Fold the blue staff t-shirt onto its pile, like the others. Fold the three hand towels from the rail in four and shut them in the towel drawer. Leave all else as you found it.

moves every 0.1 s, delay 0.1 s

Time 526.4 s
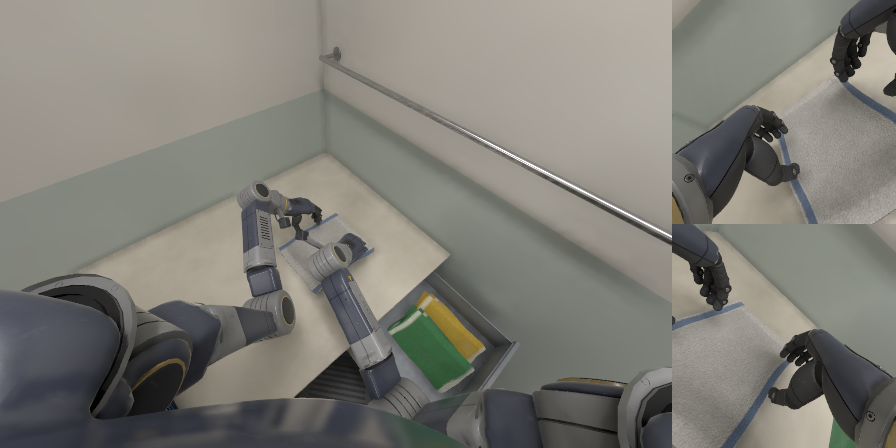C554 R509662333495599510561495579052t515514624i521580625m504580625r487581621l472583609e531629238 L480662363510599494417505444052t515486624i521420625m504420625r487419622l472417609e468627281 E509554

R497505499500504501500 L505505505500503501500
R499502498500502500500 L504501502500502501500
hold
hold
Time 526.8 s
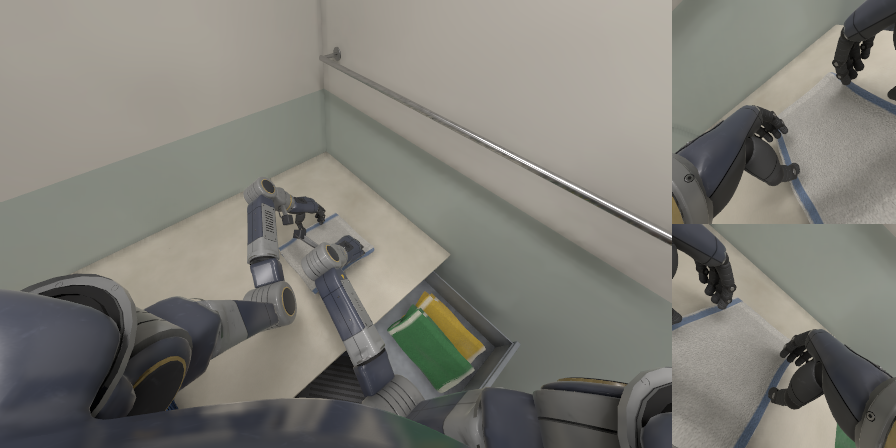C554 R508664333496599510565496576052t515514624i521580625m504580625r487581621l472583609e529629239 L482664365508599494415504447052t515486624i521420625m504420625r487419622l472417609e468625283 E509554

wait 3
R500499499
hold
hold
R501505500 L501505500
R501510501 L501510501
R501512502 L501512501
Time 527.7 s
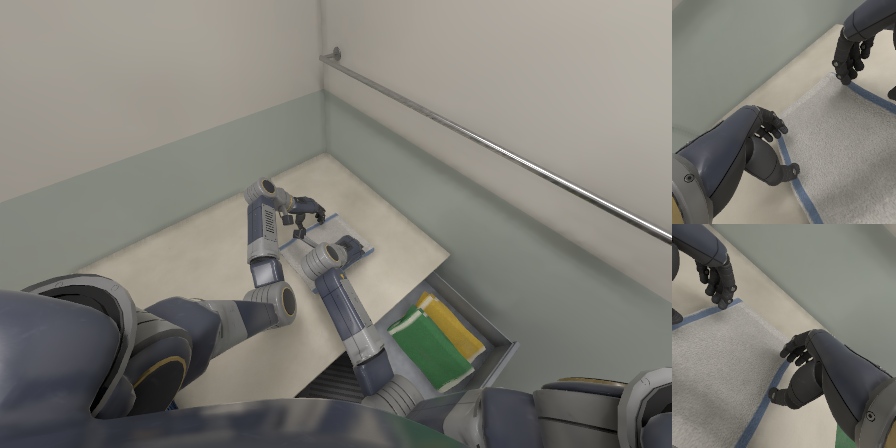C554 R508665334496599510565496576052t515514624i521580625m504580625r487581621l472583609e529629239 L482665365508599494415504447052t515486624i521420625m504420625r487419622l472417609e468626283 E509554

R501512502 L501512502
R501512501 L501511502
R501512501 L501511501
R501512501 L501511500
